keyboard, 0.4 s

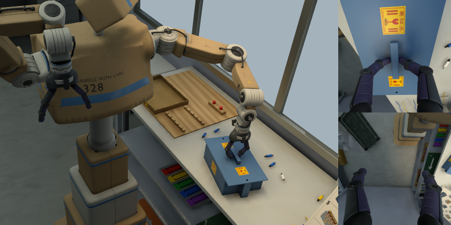R -265 711 938, 0 100 0, 85 0 53, 126, tips 0 -74 146, 0 74 147. L 366 1115 1220, -2 100 0, 97 2 26, 17, tips 0 17 145, 0 -16 146. Base. Camera 1222, 4 59 80, 100 -7 0

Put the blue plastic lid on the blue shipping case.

L> a1 r6 w5 z16 thumb 0 6 2 index 0 0 1
